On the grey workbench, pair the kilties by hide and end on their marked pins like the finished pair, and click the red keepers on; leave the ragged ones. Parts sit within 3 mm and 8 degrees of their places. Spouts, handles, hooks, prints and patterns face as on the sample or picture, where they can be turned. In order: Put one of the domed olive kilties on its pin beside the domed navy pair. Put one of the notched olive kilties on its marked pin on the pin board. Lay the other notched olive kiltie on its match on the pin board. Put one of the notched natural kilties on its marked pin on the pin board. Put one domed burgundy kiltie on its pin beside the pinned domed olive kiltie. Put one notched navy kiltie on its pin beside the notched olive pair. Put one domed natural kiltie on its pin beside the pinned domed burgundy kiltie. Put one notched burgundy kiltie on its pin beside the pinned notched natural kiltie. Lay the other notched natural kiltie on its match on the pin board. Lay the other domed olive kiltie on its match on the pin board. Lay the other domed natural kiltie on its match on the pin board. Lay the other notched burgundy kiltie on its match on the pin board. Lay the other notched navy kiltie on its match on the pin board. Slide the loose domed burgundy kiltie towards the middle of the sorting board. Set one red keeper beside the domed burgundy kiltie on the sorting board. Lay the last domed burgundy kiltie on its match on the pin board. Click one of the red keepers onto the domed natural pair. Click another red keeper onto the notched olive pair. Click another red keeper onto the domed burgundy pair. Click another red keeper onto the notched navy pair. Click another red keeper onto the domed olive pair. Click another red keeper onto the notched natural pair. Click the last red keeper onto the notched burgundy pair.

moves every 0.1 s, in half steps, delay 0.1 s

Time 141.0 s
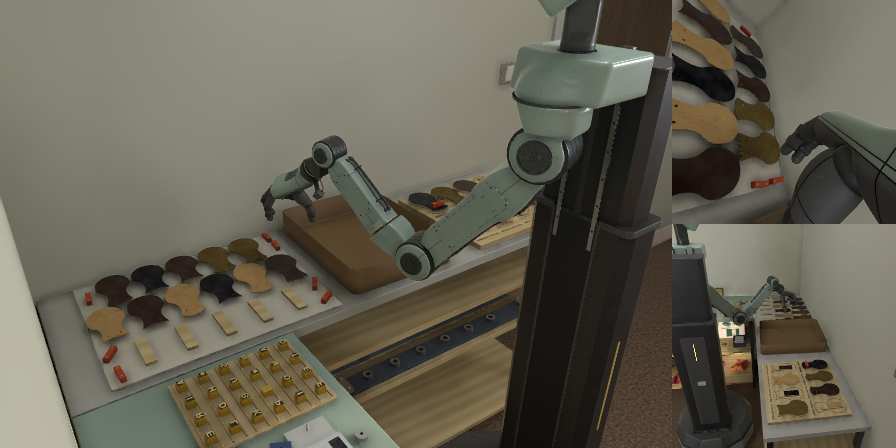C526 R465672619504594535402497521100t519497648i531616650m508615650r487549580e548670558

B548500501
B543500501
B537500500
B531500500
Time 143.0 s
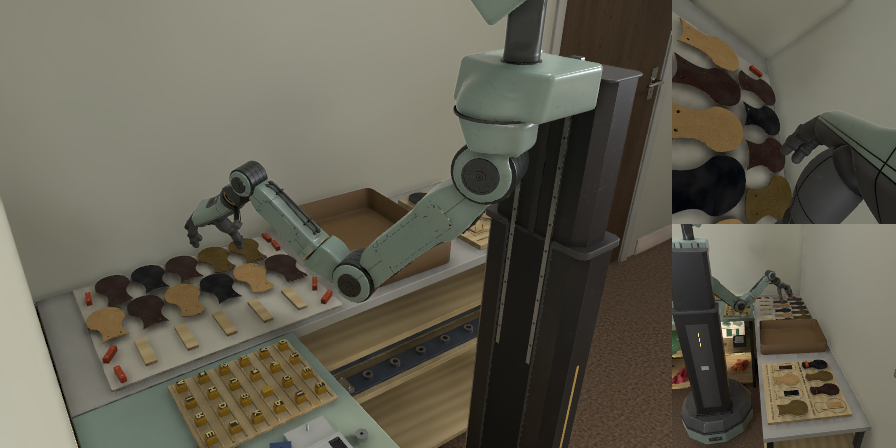C526 R420679592505592538402497520100t519497648i531616650m508615650r487549580e513668533

R497556497
R502532499
hold
hold
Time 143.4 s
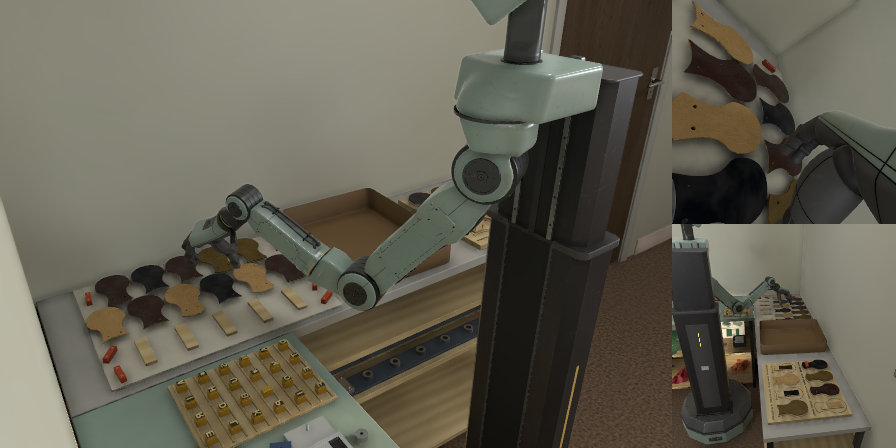C526 R418690591505592538402497520100t519497648i531616650m508615650r487549580e516671531

hold
R497518500
R494538500
R496552498
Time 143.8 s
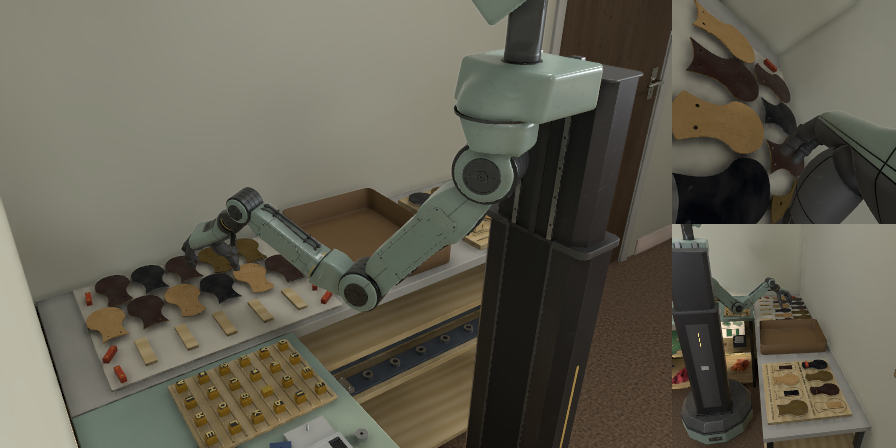C526 R417694591504592538402496520100t519497648i531616650m508615650r487549580e516671530

R499554498
R500546500501500502500
R500532500
R500514500
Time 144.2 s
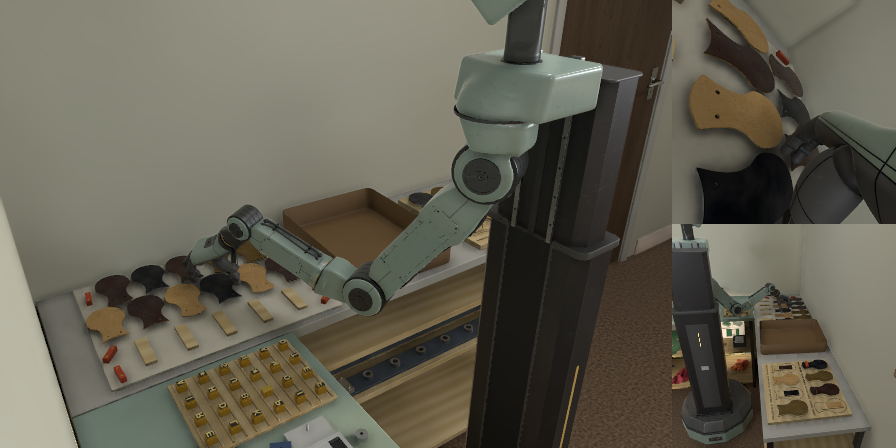C526 R417704591504592539402496520100t519497648i531616650m508615650r487549580e518674529

hold
hold
R502502499500502500500t500505500i500495500m500496500
Rt500506500i500494500m500495500
Rt501507500i500494500m500495500
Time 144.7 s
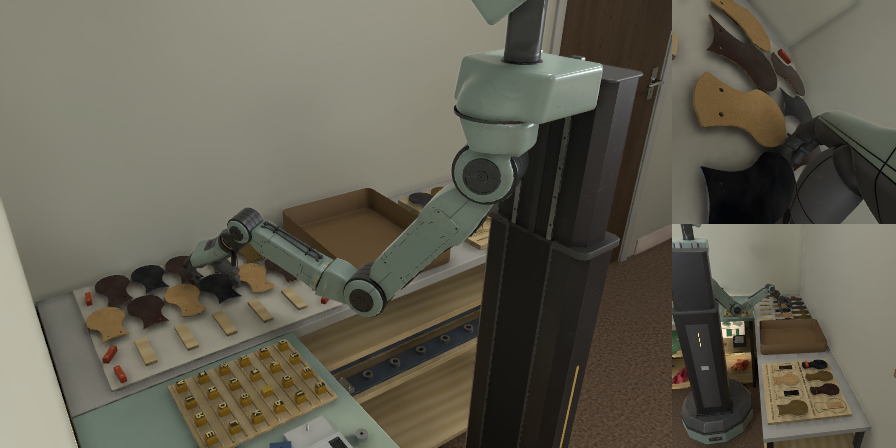C526 R417705591504592539402496521098t519497648i531615650m508614650r487549580e519674528

R500502500t501504501m500498500
Rt501508501i500495501m500497500r500500497
Rt501510501i500494501m500497500r500500496
Rm500497500
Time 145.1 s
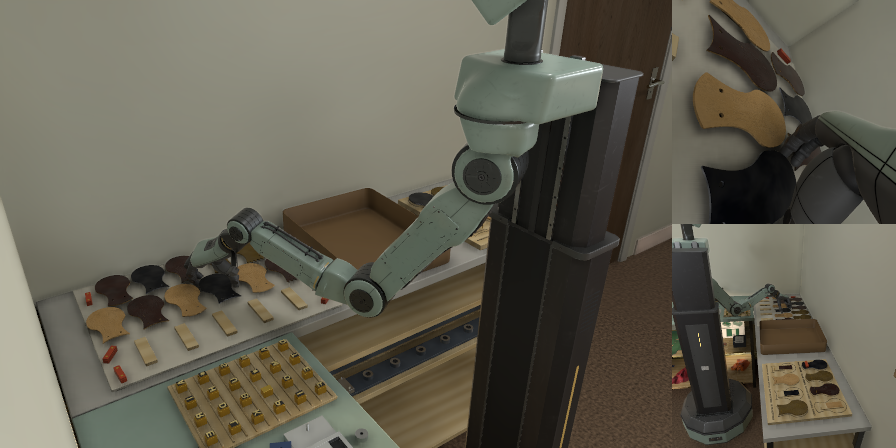C526 R417705591504592539402496521090t519502649i531611650m508610650r487549579e519674528

Rm500498500r500500497
Ri500495500m500498500r500500497
Rt501503500m500499500r500500497
Rt501501500i500497500r500501497
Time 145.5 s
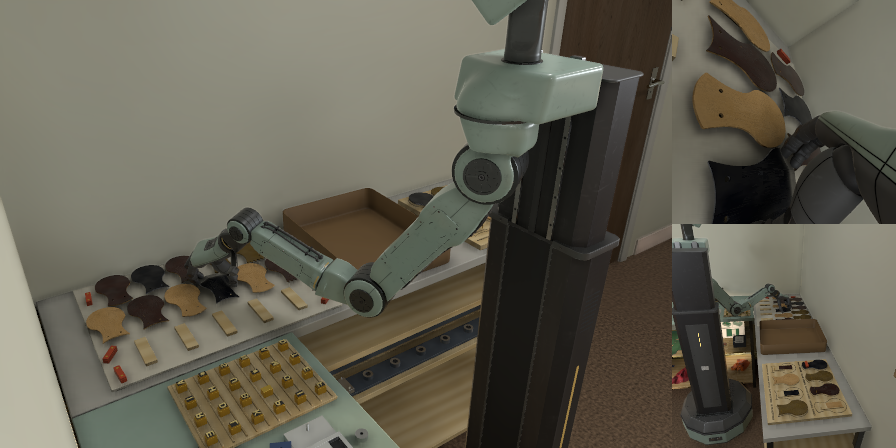C526 R417705591504592539402496521082t519507649i531609650m508607650r487549575e519674528

R500500500r500501499
R500496500r500500501
R500488500t501500500m500501500r500500503
R500476500i500499500r500499503
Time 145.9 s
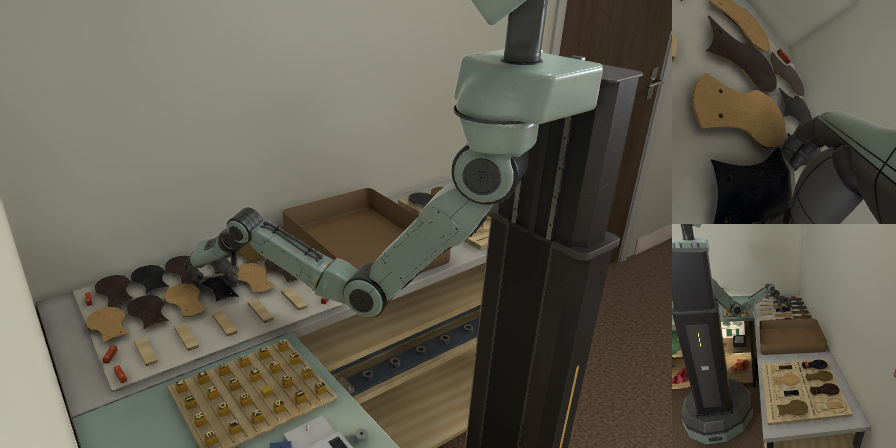C526 R417705591504592539402496521082t519506649i531608650m508606650r487550573e519674528

R500454500r500499503
R504434502502500499500r500499503
R517418507t500501500
R533410511500500497500
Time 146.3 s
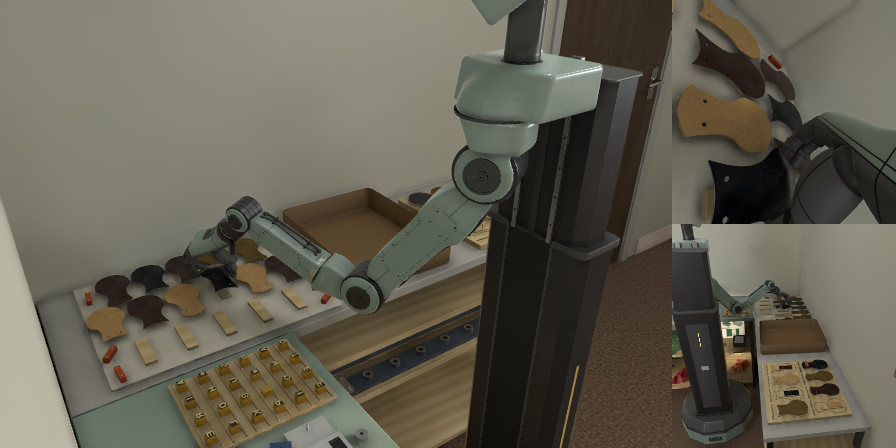C526 R417697591504592539402496521084t520505649i531608650m508607650r487548576e517672529

R553418518500500497500
R571434524500498497500
R586454529502498496500
R593468531
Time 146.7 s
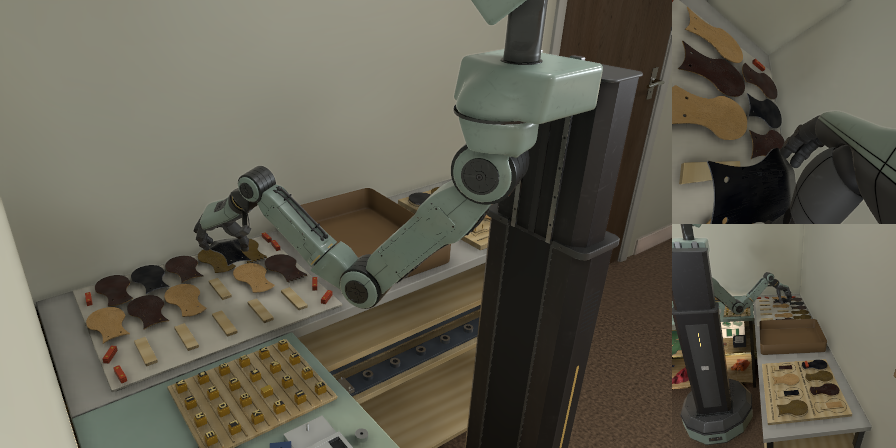C526 R428678595505591540402497520084t519504649i531608650m508607650r487548578e518671533

R597480533500500497500
R598488534500500494500
R598496534
R600500533502500496500
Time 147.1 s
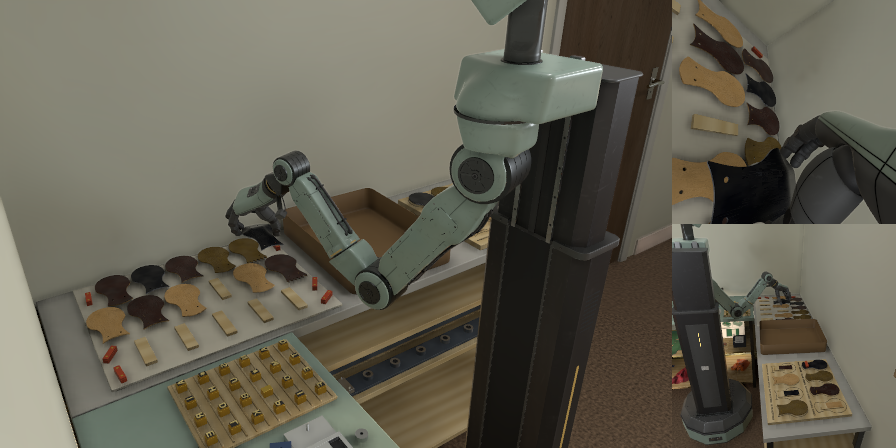C526 R447673601506591541402498519084t519504649i531608650m508607650r487548578e527675537

R601500534
R601502534500500497500
R601502534499500496500
R598500534502500496500
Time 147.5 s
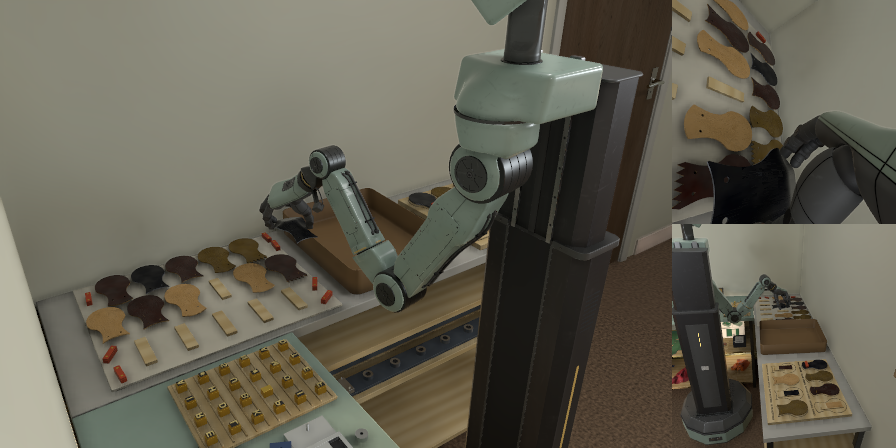C526 R469672609507590542402499518084t519504649i531608650m508607650r487548578e538679539

R598502534502498496500
R600502533
R598500534500500497500
R598500534502500496500
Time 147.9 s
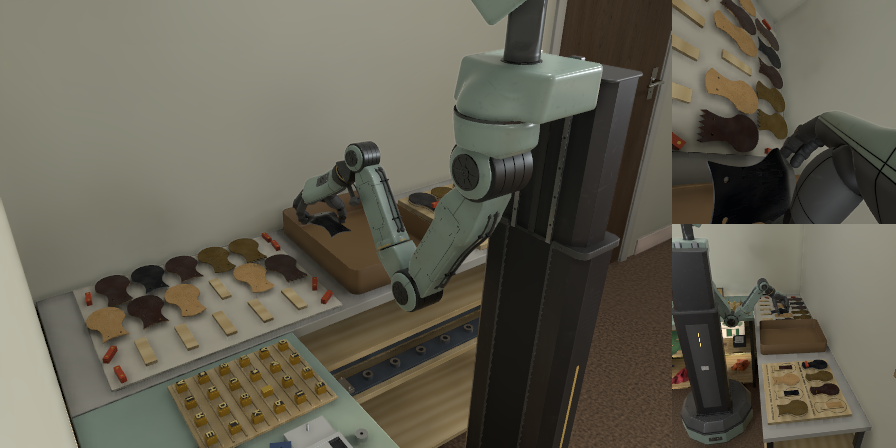C526 R493672618508590543401501517084t519504649i531608650m508607650r487548578e548681542

R597500533502500496500
R597500533
R597500533502500496500
R593500531
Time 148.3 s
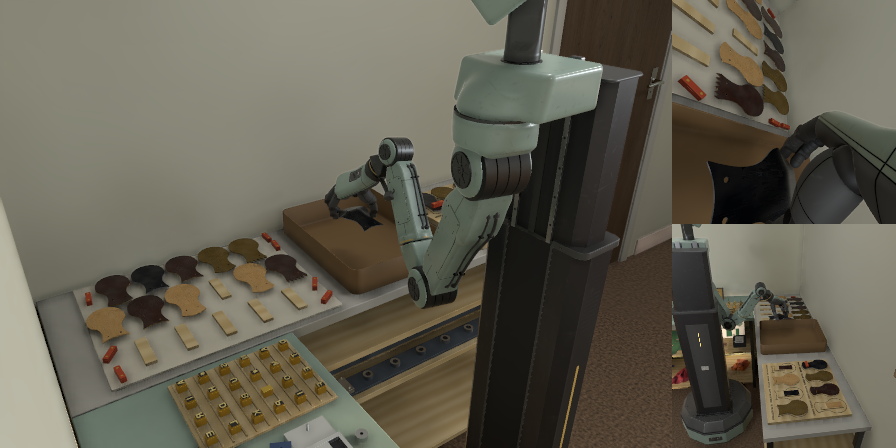C526 R512672624509589544401502516084t519504649i531608650m508607650r487548578e558682545

R575500525500500497500
R555500518500500497500
R528500511
R508500503
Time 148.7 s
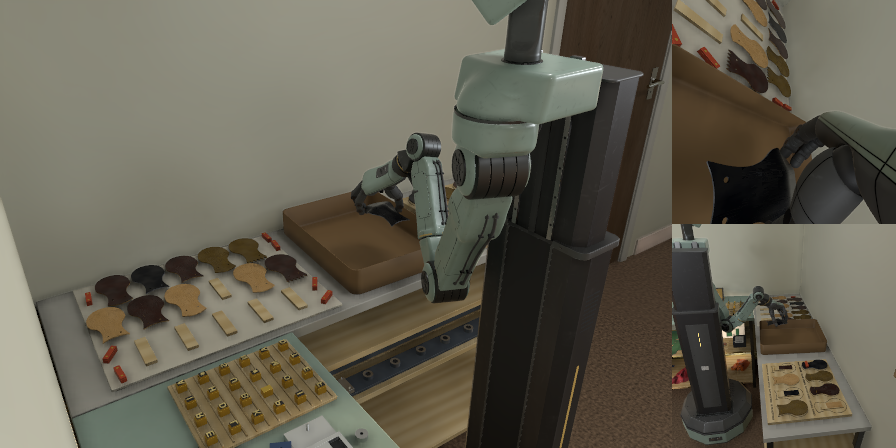C526 R532672631511589545401504516085t519504649i531608650m508607650r487548578e565681548

R500500500
hold
hold
hold
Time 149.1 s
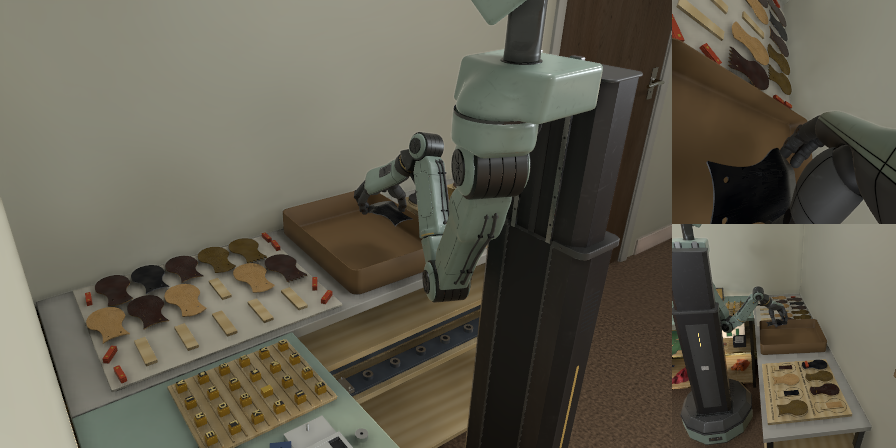C526 R533672632511588545401504516085t519504649i531608650m508607650r487548578e565681548

B498500500
B494500500
B488500500
B480500500
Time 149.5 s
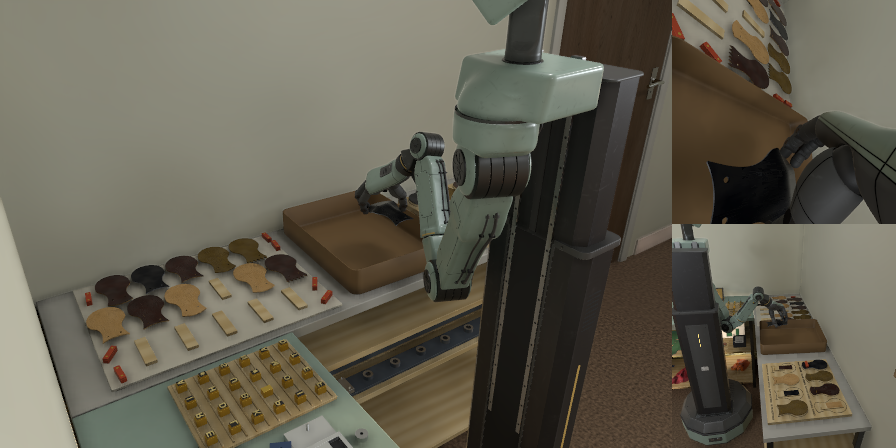C526 R534672633511588545401504516085t519504649i531608650m508607650r487548578e566681549

B473500500
B468500500
B463500500
B457500499
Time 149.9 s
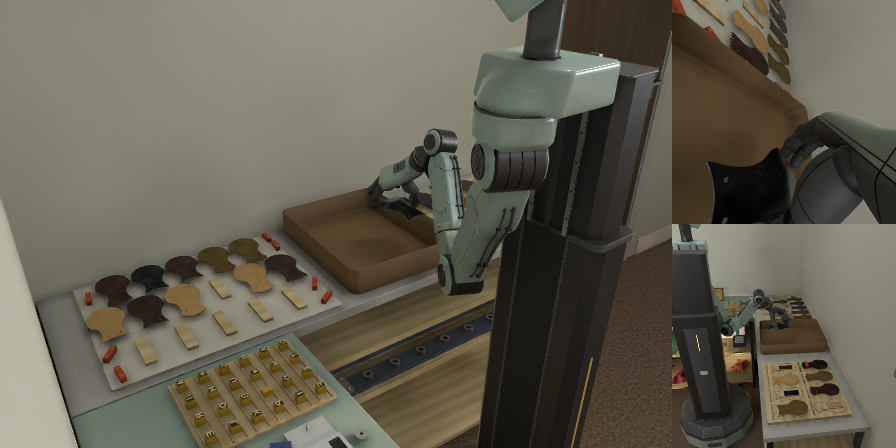C526 R545672640511588545401504516085t519504649i531608650m508607650r487548578e575681555

B452500499
B448500500
B445500500
B442500500
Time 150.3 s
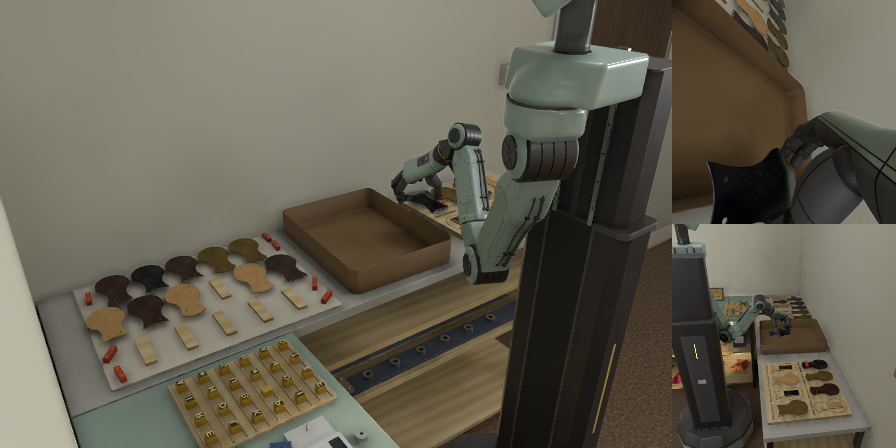C526 R564672652511588545401504516085t519504649i531608650m508607650r487548578e593681566

B440500499
B439500499
B438500499
B437500500
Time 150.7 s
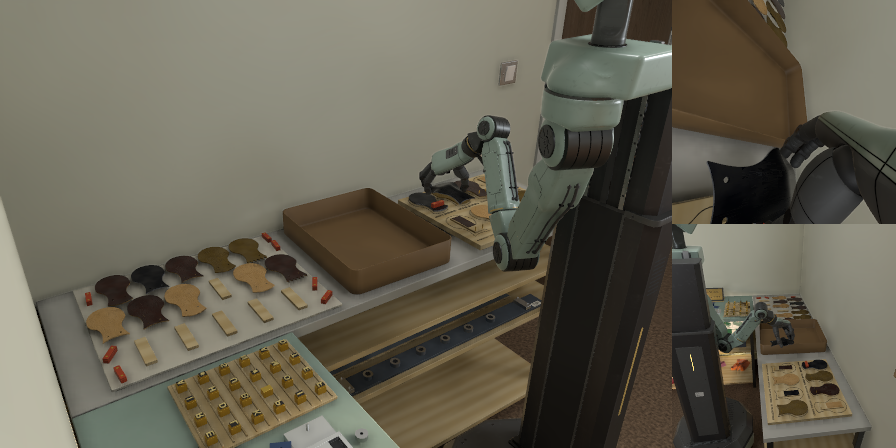C526 R584672665511588545401504516085t519504649i531608650m508607650r487548578e615681581

B438500500
B439500500
B441500500
B444500499
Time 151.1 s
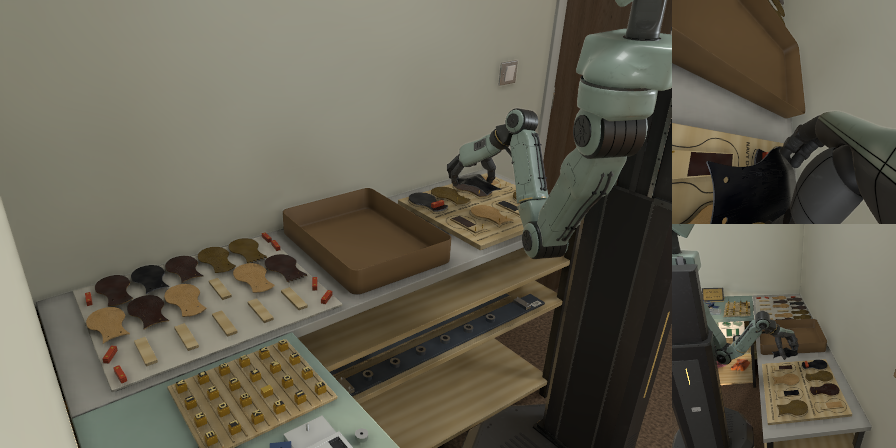C526 R610672682511588545401504517085t519504649i531608650m508607650r487548578e639681596

B448500499
B452500500
B457500500
B462500500
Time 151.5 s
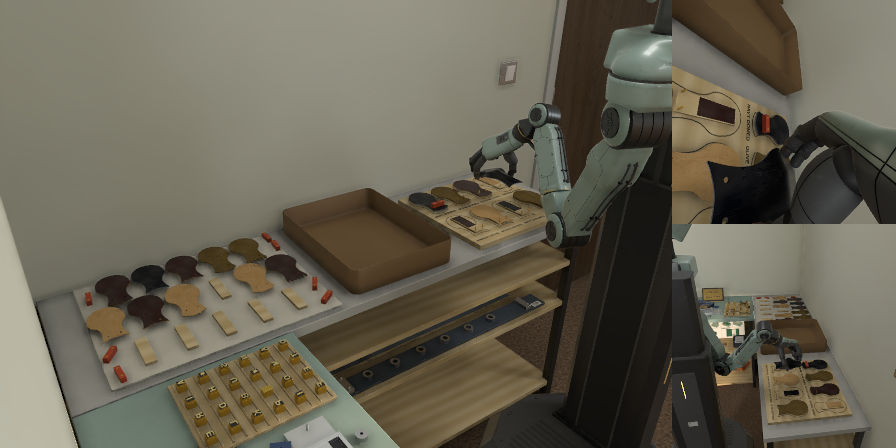C526 R630672694511588545401504517085t519504649i531608650m508607650r487548578e659681609

B467500500
B473500500
B480500500
B487500500
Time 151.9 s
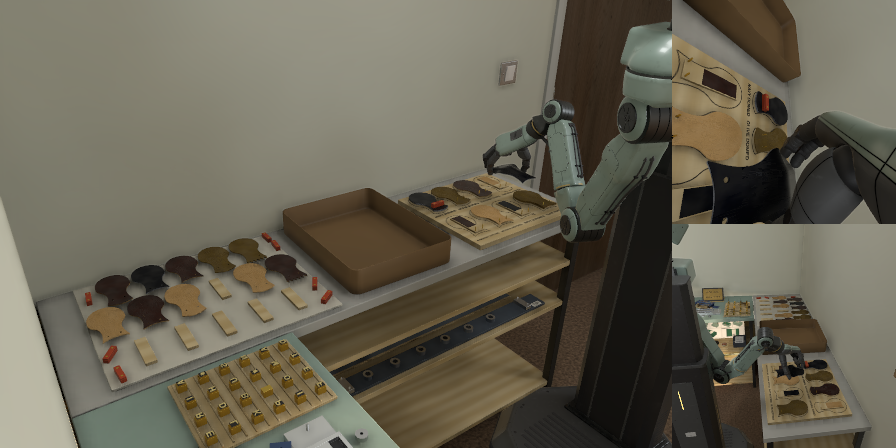C526 R641672702511589545401504517085t519504649i531608650m508607650r487548578e671681617

B493500500
hold
hold
hold
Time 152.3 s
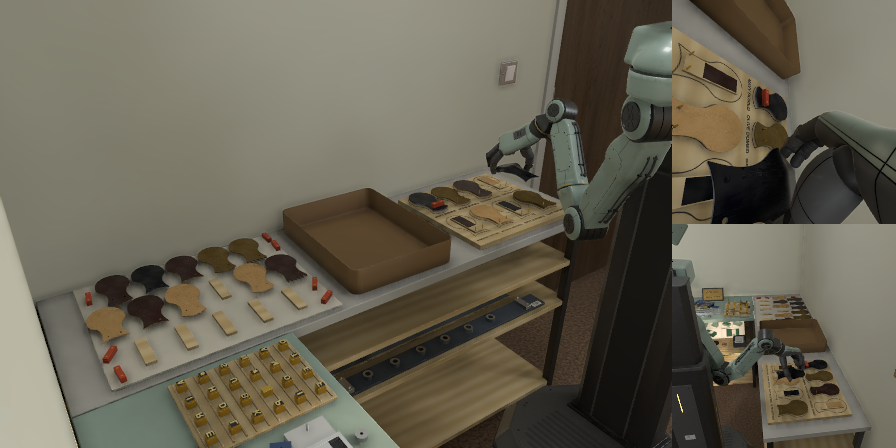C526 R643672703511588545401504517085t519504649i531608650m508607650r487548578e675681619

hold
hold
R504520499
R509542498498502501500
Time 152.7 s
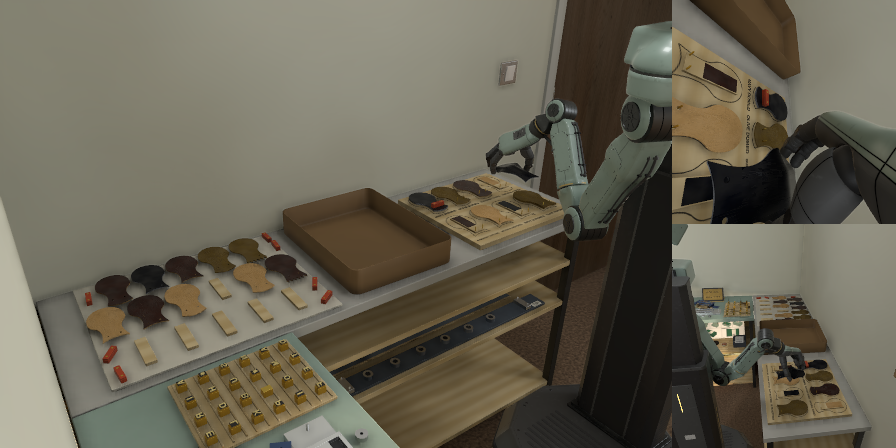C526 R643673703511588545401504517085t519504649i531608650m508607650r487548578e674681619

R509562498497504500500
R504574499497504500500
R502578499498504501500
R500572500
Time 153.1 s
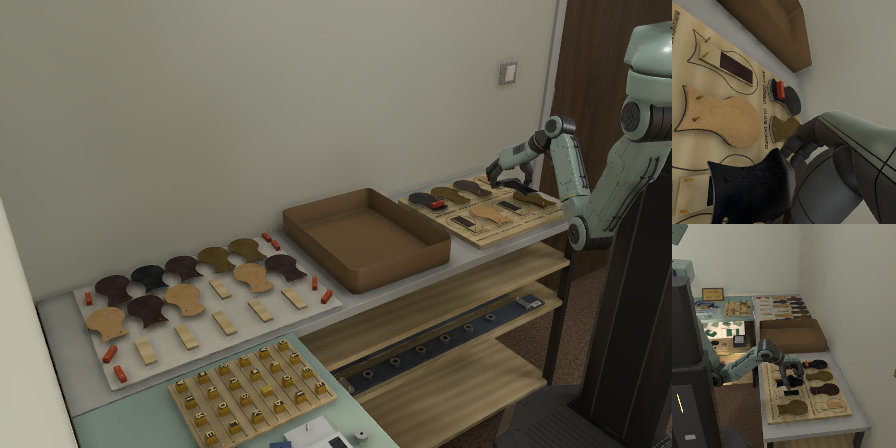C526 R645687703512589543402504519085t519504649i531608650m508607650r487548578e676685611

R500554500
R502536499500500500500
R502518499
hold
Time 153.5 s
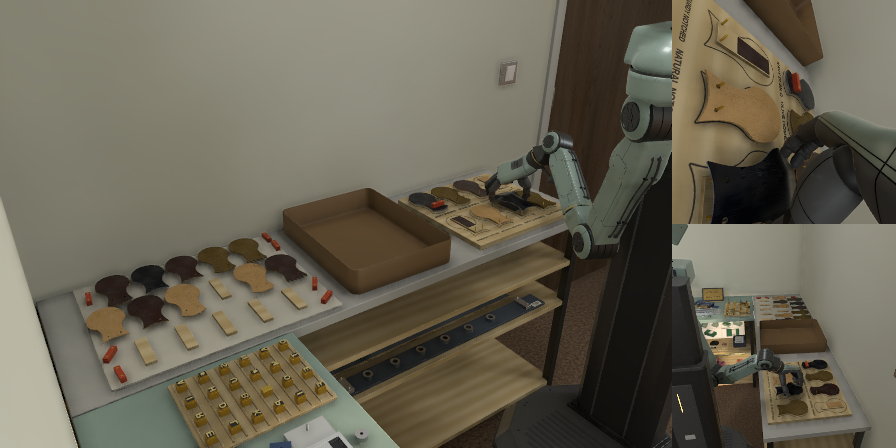C526 R645698703512590543402504520085t519504649i531608650m508607650r487548578e677687604

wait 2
R498502501
R498504501500502500500
R500506500
R500510500
